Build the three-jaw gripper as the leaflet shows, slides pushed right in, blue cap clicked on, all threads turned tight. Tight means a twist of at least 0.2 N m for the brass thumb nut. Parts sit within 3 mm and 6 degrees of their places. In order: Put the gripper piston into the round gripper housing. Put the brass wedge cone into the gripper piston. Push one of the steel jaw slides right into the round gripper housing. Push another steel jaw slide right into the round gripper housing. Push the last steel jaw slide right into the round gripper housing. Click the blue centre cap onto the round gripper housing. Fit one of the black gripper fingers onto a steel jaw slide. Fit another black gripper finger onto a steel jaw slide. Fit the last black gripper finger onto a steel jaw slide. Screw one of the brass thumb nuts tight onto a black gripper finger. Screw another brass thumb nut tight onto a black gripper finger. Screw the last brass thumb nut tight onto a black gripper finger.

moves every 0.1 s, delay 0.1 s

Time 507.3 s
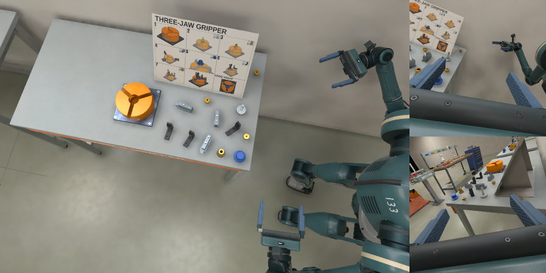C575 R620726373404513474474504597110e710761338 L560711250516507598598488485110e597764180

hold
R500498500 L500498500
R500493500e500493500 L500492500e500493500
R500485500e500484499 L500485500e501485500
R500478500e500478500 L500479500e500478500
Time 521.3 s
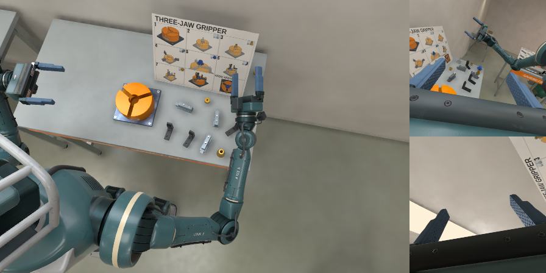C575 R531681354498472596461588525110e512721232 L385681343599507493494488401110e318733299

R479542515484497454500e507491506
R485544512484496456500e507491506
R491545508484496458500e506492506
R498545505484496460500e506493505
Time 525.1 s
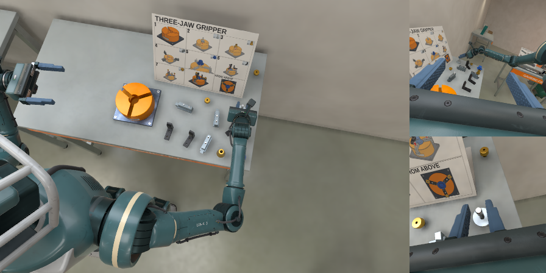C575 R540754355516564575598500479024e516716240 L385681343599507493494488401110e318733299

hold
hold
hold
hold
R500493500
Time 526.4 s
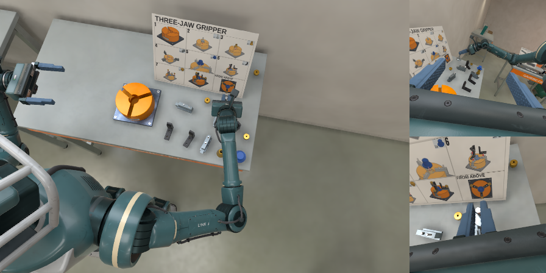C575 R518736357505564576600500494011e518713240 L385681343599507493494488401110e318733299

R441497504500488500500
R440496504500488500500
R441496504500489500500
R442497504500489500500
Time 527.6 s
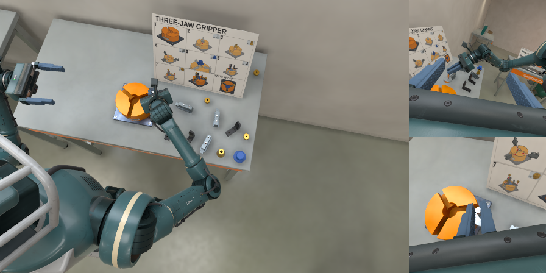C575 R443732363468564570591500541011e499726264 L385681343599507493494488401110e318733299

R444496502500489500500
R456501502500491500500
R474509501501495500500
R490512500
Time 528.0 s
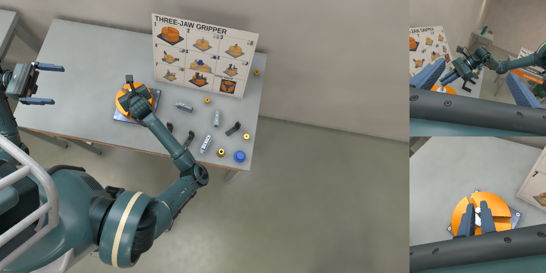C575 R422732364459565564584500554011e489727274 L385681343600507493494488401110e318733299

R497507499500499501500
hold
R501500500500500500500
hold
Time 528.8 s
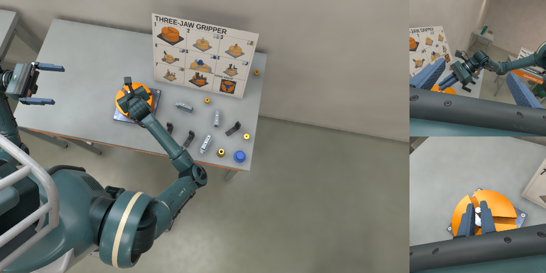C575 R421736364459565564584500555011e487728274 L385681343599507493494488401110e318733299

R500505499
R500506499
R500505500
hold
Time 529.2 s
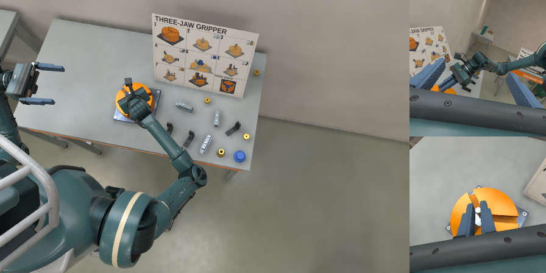C575 R421738364459566563584500555011e487729273 L385681343599507493494488401110e318733299

hold
R500500500
hold
R500501500
R500508500
R500515500
R500518500
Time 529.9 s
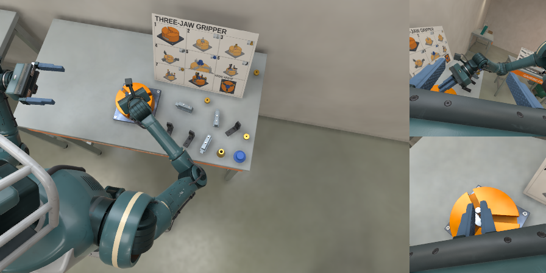C575 R421740364459566563584500555011e487729273 L385681343599507493494488401110e318733299

R500517500
R500513500
R500508500
R500504499
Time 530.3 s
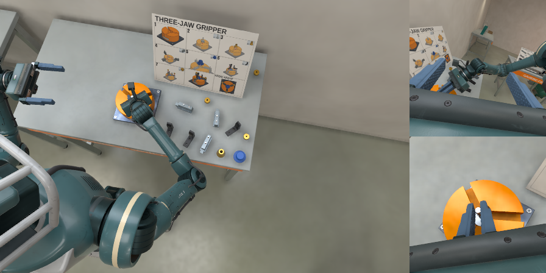C575 R421747364459566563584500555011e486731270 L385681343599507493494488401110e318733299

hold
R500504500
hold
R500504500499500499529
hold
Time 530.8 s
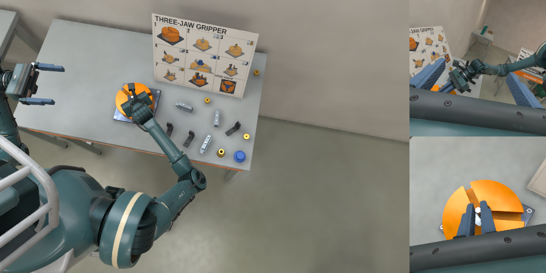C575 R421747364458565564584500555011e487731270 L385681343599507493494488401110e318733299

R500503500499500500500
R500500500
hold
hold
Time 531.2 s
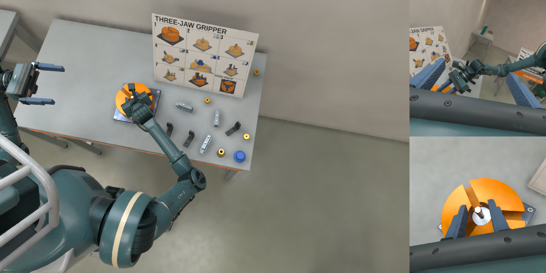C575 R421748364459566563584500555040e486731270 L385681343599507493494488401110e318733299

hold
hold
R502489499500501500506
R508479496
R523481487500503500500
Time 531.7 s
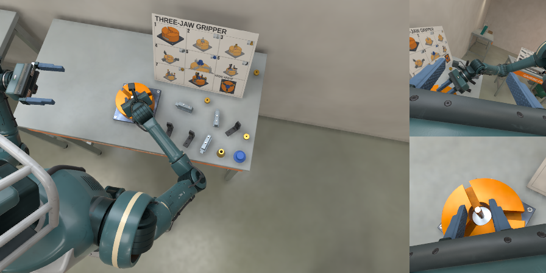C575 R421747364459566563584500554040e487731270 L385681343599507493494488401110e318733299

R537492478500506500500
R546499473500508500500
R548502472499508499500
R548504472499507499500
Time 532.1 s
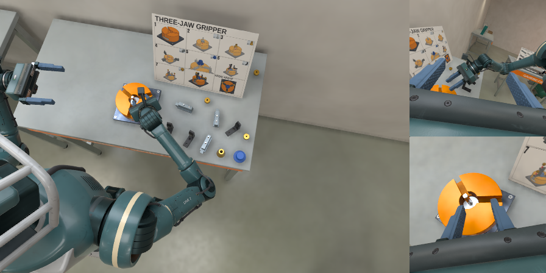C575 R435742356464566566588500548046e496729261 L385681343599507493494488401110e318733299

R548505472499507500500
R548505472500508500500
R548504472500508500500
R548504472499507500500
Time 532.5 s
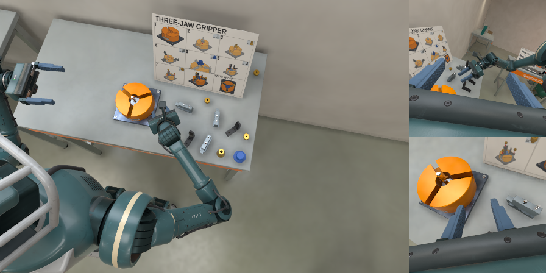C575 R455743344472566569593500538046e509724243 L385681343599507493494488401110e318733299

R549504472499507499500
R549505472499508499500
R548505471500508500500
R545504473500507500500
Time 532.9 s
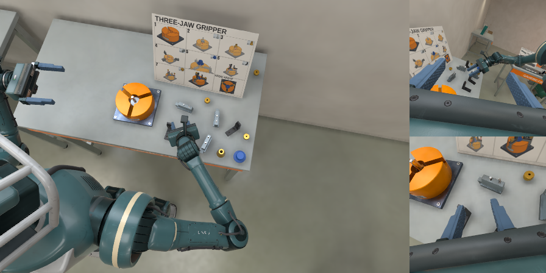C575 R475745331480567571596500527046e519710224 L385681343599507493494488401110e318733299

R542503476500507499500
R537503479499506499500
R532503480499505500500e504469480
R530503482499505500500e495489476
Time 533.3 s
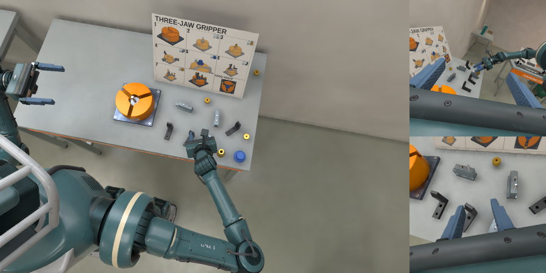C575 R493746321487567573598500518046e526690212 L385681343600507493494488401110e318733299

R533504480499505500500e486505468
R539504477500506499500e479512463
R539504476500506499500e477514466
R530503481499505500500e481513476
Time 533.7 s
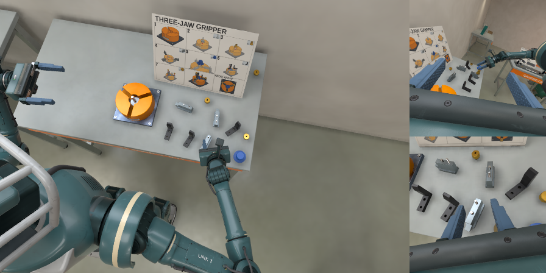C575 R507748312492568573599500511046e521689200 L385681343599507493494488401110e318733299

R518502489499503500500e487511486
R508501496e494506494
R502500499e498502498
hold
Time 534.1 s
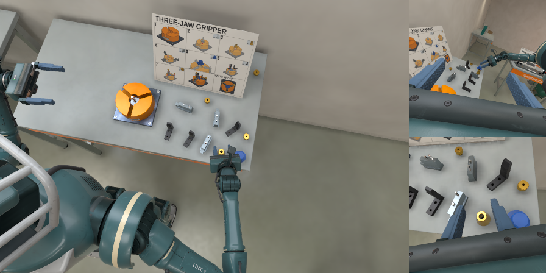C575 R515748307496568573600500506046e515694193 L385681343599507493494488401110e318733299

hold
R500509500e496509500
R499517500e493516500
R499521499
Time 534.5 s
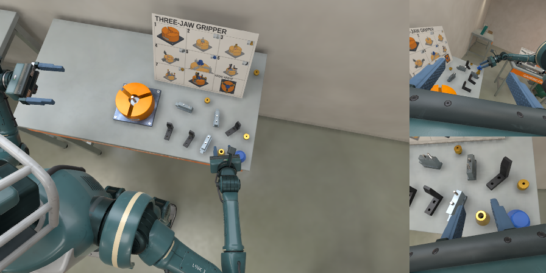C575 R515751307496568573600500506046e514695193 L385681343599507493494488401110e318733299

R499520499
R500518500
R500514500
R500508500
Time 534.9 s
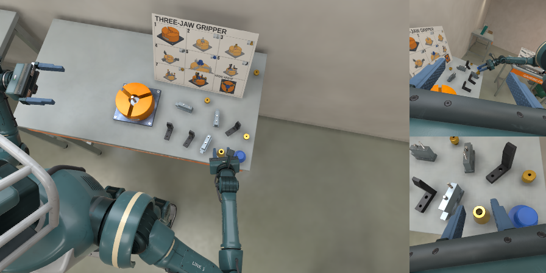C575 R515759307496568573600500506046e513699194 L385681343599507493494488401110e318733299

hold
hold
hold
R500500500500500500460
R500500500500500500460
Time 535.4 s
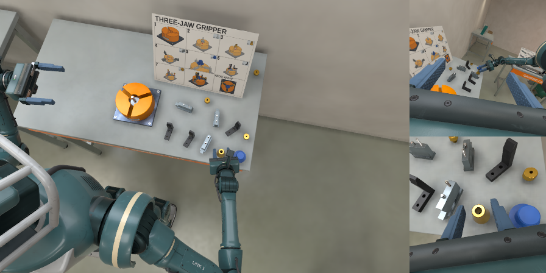C575 R515760306496568573600500506046e512700195 L385681343599507493494488401110e318733299

R500500500500500500460
R500500500500500500465
hold
hold
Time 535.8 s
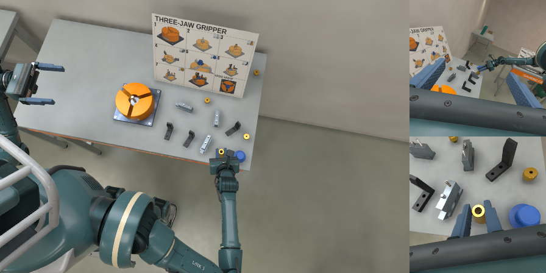C575 R515760306496568573600500506023e512700195 L385681343599507493494488401110e318733299

R500493500
R500482500
R495469504
R487460508500499500500e504493501
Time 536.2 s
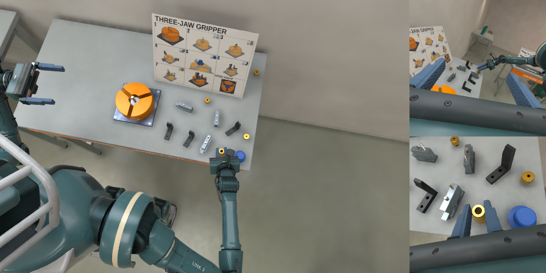C575 R515755306496568573600500506023e512699194 L385681343599507493494488401110e318733299

R476463515500496500500e510494510
R463475523501494500500e515498522
R456486528501493500500e517503532
R454490528500493500500e516506537
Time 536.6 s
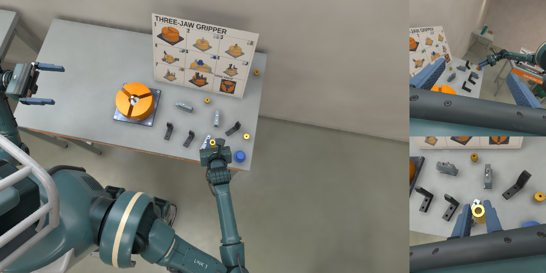C575 R503743314492568573599500512023e516697198 L385681343599507493494488401110e318733299

R455492527500493500500
R456494527501493501500
R456495526501492501500
R453494527500492501500
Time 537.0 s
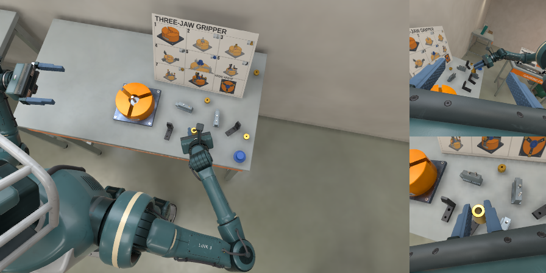C575 R485740325484568571598500521023e521703214 L385681343599507493494488401110e318733299

R452493528500492500500
R451493529500492500500
R451493529500492500500
R451493528500492501500
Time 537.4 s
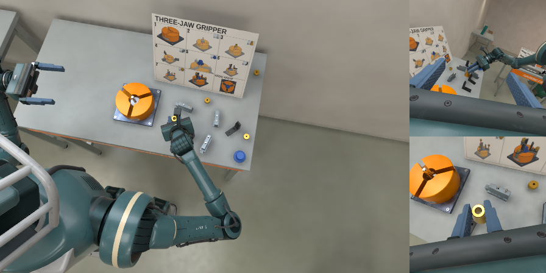C575 R465737337476569569595500532023e514719233 L385681343599507493494488401110e318733299

R452493528500492501500
R452493528501492500500
R452492528501493500500
R452493528500493500500
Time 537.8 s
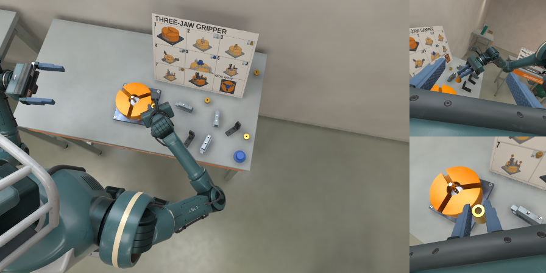C575 R445734350469568566590500543023e503727254 L385681343599507493494488401110e318733299

R453493527500492501500
R455493526500492501500
R462496522500494500500
R475505514501496500500
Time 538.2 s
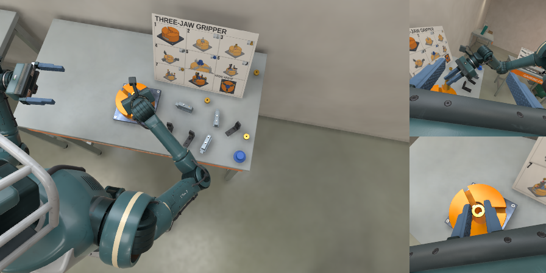C575 R426732361462569562585500553023e490727272 L385681343599507493494488401110e318733299

R489511506
R498509501
R500502500
hold
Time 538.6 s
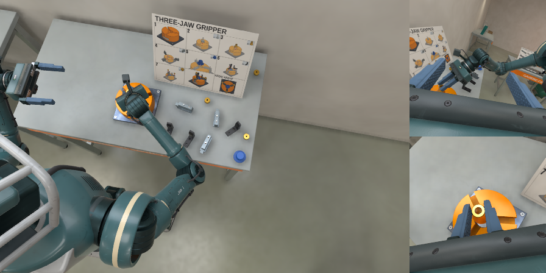C575 R421735364460568562584500555023e485728276 L385681343599507493494488401110e318733299

hold
R501503499
R501506499
R500508499
R500506500
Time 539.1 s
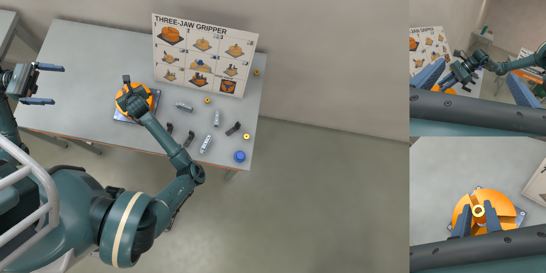C575 R421736364460568562584500554023e486728275 L385681343599507493494488401110e318733299

R500504500
hold
hold
hold
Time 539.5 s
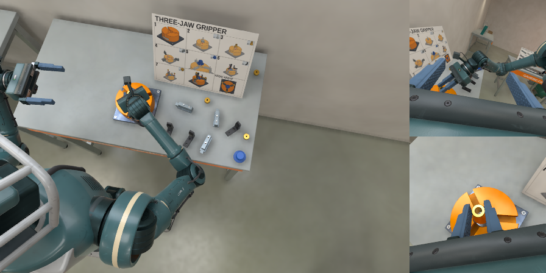C575 R421738364460568562584500555023e486729275 L385681343599507493494488401110e318733299

R500509500
R500519499
R500523499
R500521500
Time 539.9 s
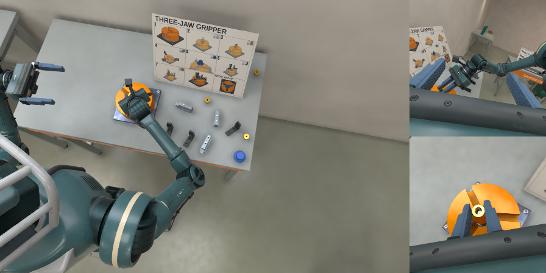C575 R421743364460568562584500554023e485730273 L385681343599507493494488401110e318733299

R500516500
R500510500
hold
R500501499
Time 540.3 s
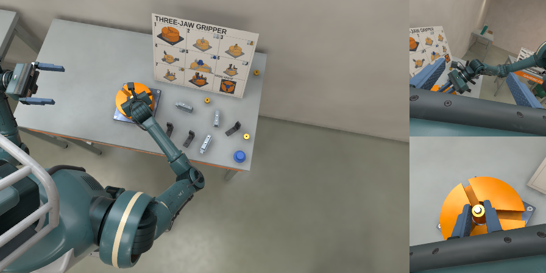C575 R421749364460568562584500554023e485731271 L385681343599507493494488401110e318733299

hold
hold
R500501500500500500523
hold
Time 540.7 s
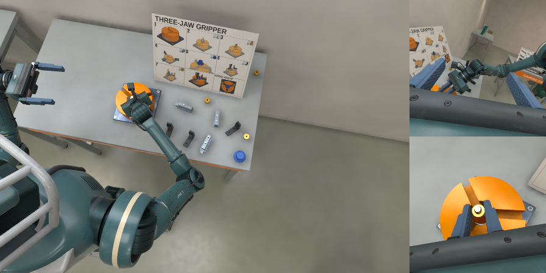C575 R421749364460568562584500554023e485731271 L385681343599507493494488401110e318733299

hold
hold
hold
hold
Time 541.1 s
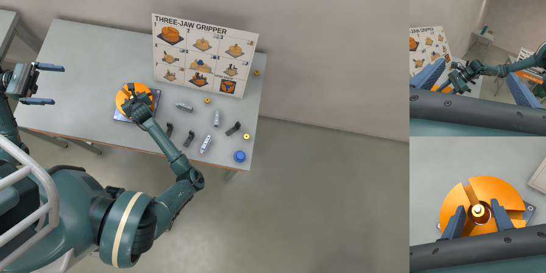C575 R421749364460568562584500554046e485731270 L385681343599507493494488401110e318733299

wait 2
R501488500500500500494
R504477500500501500500
R519474497499504500500
R534481493498507499500
